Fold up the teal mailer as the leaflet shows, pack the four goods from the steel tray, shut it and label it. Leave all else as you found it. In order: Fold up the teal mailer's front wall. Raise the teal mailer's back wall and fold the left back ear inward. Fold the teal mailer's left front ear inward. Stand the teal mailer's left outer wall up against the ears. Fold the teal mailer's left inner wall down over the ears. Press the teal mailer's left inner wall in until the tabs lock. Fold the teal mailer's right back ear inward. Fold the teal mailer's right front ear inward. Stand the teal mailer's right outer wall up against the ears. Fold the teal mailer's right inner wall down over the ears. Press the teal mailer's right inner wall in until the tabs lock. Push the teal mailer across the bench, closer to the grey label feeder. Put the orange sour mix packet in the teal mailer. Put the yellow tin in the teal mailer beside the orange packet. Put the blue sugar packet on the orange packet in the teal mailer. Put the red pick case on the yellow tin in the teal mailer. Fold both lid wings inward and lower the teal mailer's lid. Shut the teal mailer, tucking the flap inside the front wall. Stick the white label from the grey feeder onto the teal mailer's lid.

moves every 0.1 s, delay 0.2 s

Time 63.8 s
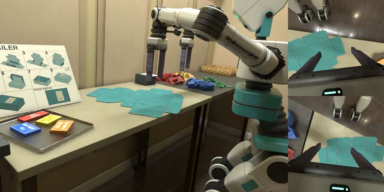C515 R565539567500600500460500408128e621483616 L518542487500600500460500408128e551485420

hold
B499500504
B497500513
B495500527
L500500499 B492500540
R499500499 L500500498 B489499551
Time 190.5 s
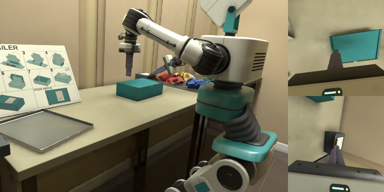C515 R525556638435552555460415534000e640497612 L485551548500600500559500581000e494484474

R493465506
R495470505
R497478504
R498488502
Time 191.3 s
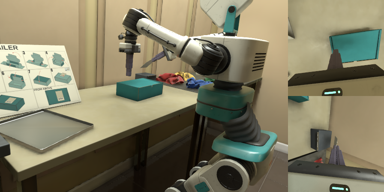C515 R521536642435553555460415534000e639488609 L485551548500600500559500581000e494484474

R497500486
R494500470500499500500
R492499456e487491497
R491499450499499499500e482488495
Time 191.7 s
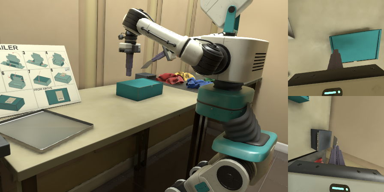C515 R520536638435553555460415534000e637488609 L485551548500600500559500581000e494484474

R490499447499499499500e477488494
R489500447499498499500e474489493
R489500447e471489492
R490499446e467489489
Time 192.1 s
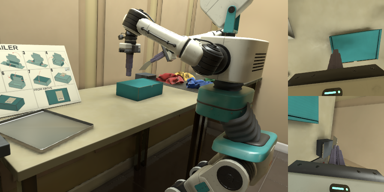C515 R517536615434554553458416534000e628483606 L485551548500600500559500581000e494484474

R490500446499499499500e466488486
R490500447499498499500e466488484
R490500447e464489481
R490499449500499500500
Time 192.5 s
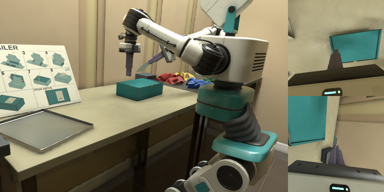C515 R513536592434555551457416534000e613478600 L485551548500600500559500581000e494484474

R491499455500498500500
R493501465
R496509481
R498517494
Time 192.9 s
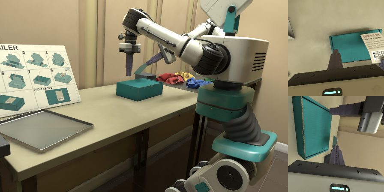C515 R510536570433555550456416533000e600475591 L485551548500600500559500581000e494484474

R500520500
R502521499 L501500503
R507521495e494506499 L509500515
R510521492 L519501530
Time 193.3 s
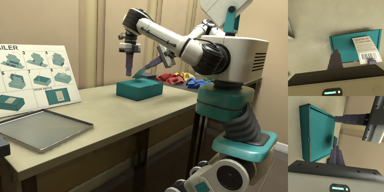C515 R509542567433555550456417533000e596478590 L485551548500600500559500581000e494484474

R511522492 L527505539
R509523494 L530509541
R505522496 L529513537
R503520497 L525513531
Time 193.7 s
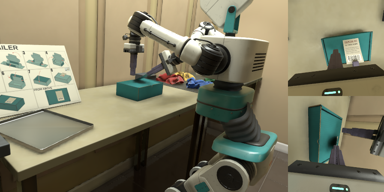C515 R514552564433555550456416533000e592483589 L494553562500600499559500581000e502487490

R502512498 L515509518
R501504499499500499500
hold
hold
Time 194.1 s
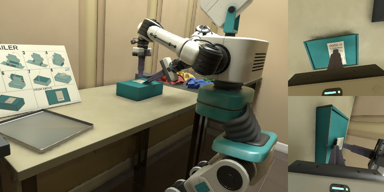C515 R515559563433555550456416533000e589486589 L502557573500600499559501581000e508491499

R500500500500500500500 L500508500
L500517500
L500519500
R500500500500500500513 L500516500
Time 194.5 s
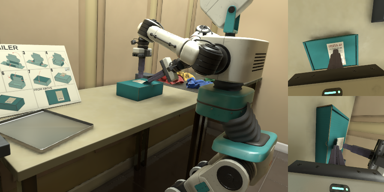C515 R515559563433556550455417533000e589486589 L502560573500600500559500581000e507492498

L500510500
hold
hold
R502500498
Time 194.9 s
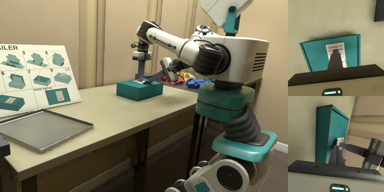C515 R515559563433555550455417533013e589486589 L502563573499600501559500581000e507493498

R508499494
R515498488499500499500
R519496485496500495500
R523493483492500491500
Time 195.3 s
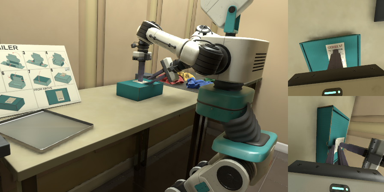C515 R517559561433556550455417533013e589485589 L502563573499600501559500581000e507493498

R527486485489500486500
R529482490487500483540 L500508500
R529484508489500486540e540488519 L500497500
R528488527493500491540e549496525 L502486499
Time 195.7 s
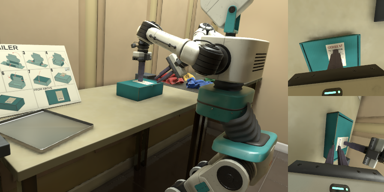C515 R529554555444571542443430542013e597480592 L502563573499600501559500581000e507493498

R529489538495500494540e557503527 L511484492
R531488541495500494532 L521492483
R529489540496501494500 L524498480
R525491535497501495500 L523500481
